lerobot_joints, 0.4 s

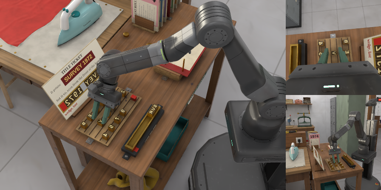R joints 2 44 68 34 56 103, 686 32 61, 27 46 -85, 86 -51 0, 32. Torso joints 361. Base. Camera 533 725 1124, -1 -60 -80, -100 2 -1
{"j1.pos": 1.6, "j2.pos": 44.2, "j3.pos": 67.5, "j4.pos": 33.9, "j5.pos": 56.5, "j6.pos": 103.1, "grip.pos": 29, "t1.pos": 361.3, "forward.pos": 0.0, "left.pos": 0.0, "turn_left.pos": 0.0}

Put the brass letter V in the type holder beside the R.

{"j1.pos": 1.6, "j2.pos": 45.6, "j3.pos": 68.0, "j4.pos": 34.7, "j5.pos": 54.8, "j6.pos": 101.7, "grip.pos": 29, "t1.pos": 361.3, "forward.pos": 0.1, "left.pos": 0.1, "turn_left.pos": 0.0}
